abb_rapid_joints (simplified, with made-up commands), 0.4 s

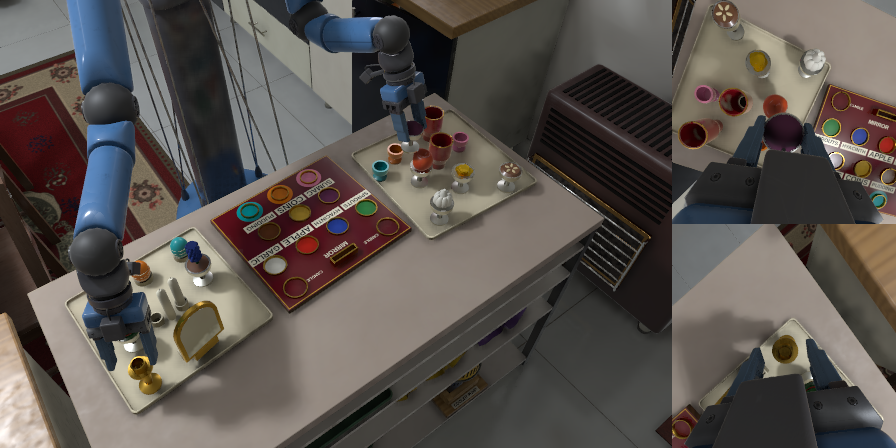R joints 30 36 55 0 -71 0, 634 -533 120, 30 -17 -94, -50 -87 0, 61. L joints -1 8 108 -3 -96 8, 547 218 172, 34 5 -94, 14 -99 0, 51. Torso joints 716. Base. Camera 1229 -520 1029, -51 38 -77, 62 78 -2
T_ROB_R: MoveAbsJ [29.8,36.1,55.3,-0.1,-71.4,0.3], v10, fine, tool0;
T_ROB_R: g_MoveTo 61.0;
T_ROB_L: MoveAbsJ [-1.2,8.3,107.6,-3.1,-96.1,8.2], v10, fine, tool0;
T_ROB_L: g_MoveTo 51.3;
Set_torso [716.4];
Set_base [0.0,0.0,0.0];

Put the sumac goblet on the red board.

T_ROB_L: MoveAbsJ [-13.6,3.3,108.6,-5.7,-92.7,16.7], v300, fine, tool0;
T_ROB_L: g_MoveTo 47.0;
Set_base [-0.1,0.0,0.0];
